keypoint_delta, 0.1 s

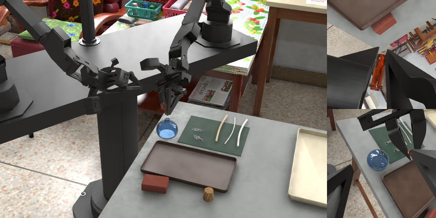R -81 665 1105, 74 57 37, 65 -48 -59, 66. L 24 725 1080, -16 58 -80, 52 -64 -57, 9. Camera 860, 1 55 83, 100 -2 0

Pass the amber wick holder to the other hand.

R528509482500495505501489512 L500502496490499502491491496
